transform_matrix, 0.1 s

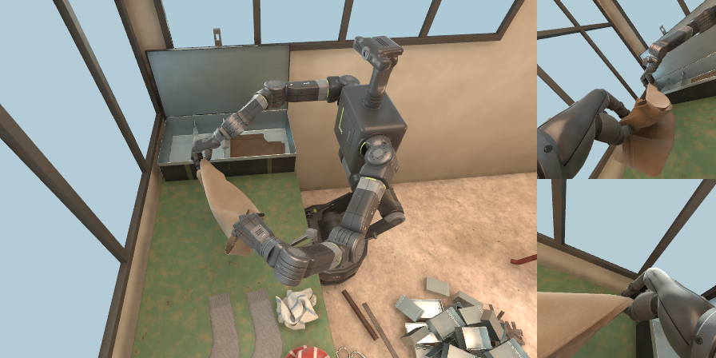R 677 76 1090, 25 20 -95, 96 -14 22, 0, tips 15 39 125, 22 51 126, 5 51 126, -12 47 122, -28 49 109. L 506 437 1195, 32 -47 -82, -47 68 -57, 4, tips 15 -36 124, 22 -54 126, 10 -56 128, -13 -47 122, -27 -49 109. Base. Camera 489 870 1933, -7 -64 -77, -99 11 0
right matrix: 0.093 0.965 0.245 0.677 0.968 -0.145 0.205 0.076 0.233 0.219 -0.948 1.090; gripper: 0.000; thumb: 0.015 0.039 0.125; index: 0.022 0.051 0.126; middle: 0.005 0.051 0.126; ring: -0.012 0.047 0.122; little: -0.028 0.049 0.109
left matrix: -0.825 -0.467 0.317 0.506 -0.564 0.678 -0.470 0.437 0.005 -0.567 -0.824 1.195; gripper: 0.004; thumb: 0.015 -0.036 0.124; index: 0.022 -0.054 0.126; middle: 0.010 -0.056 0.128; ring: -0.013 -0.047 0.122; little: -0.027 -0.049 0.109
base: 0.000 0.000 0.000

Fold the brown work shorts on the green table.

right matrix: 0.067 0.967 0.246 0.683 0.983 -0.106 0.147 0.076 0.168 0.232 -0.958 1.094; thumb: 0.020 0.079 0.102; index: 0.018 0.026 0.113; middle: 0.005 0.037 0.119; ring: -0.012 0.048 0.122; little: -0.027 0.049 0.109
left matrix: -0.831 -0.472 0.296 0.503 -0.557 0.698 -0.450 0.446 0.006 -0.539 -0.843 1.155; gripper: 0.000; thumb: 0.021 -0.075 0.103; index: 0.019 -0.030 0.115; middle: 0.005 -0.039 0.119; ring: -0.013 -0.048 0.121
